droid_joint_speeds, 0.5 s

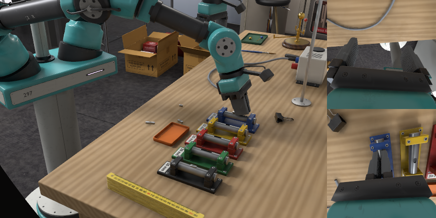R joints -28 79 45 -29 48 28, 830 157 53, 34 10 -94, 27 -96 0, 5. L joints 1 24 111 -27 48 19, 563 341 182, 0 0 -100, 0 -100 0, 94. Camera 1302 -602 517, -64 61 -47, 70 72 -1

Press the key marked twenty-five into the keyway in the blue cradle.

[0.00, -0.01, 0.01, 0.00, 0.01, 0.00, 0.79, 0.00, 0.00, 0.00, 0.00, 0.00, 0.00, 0.00]
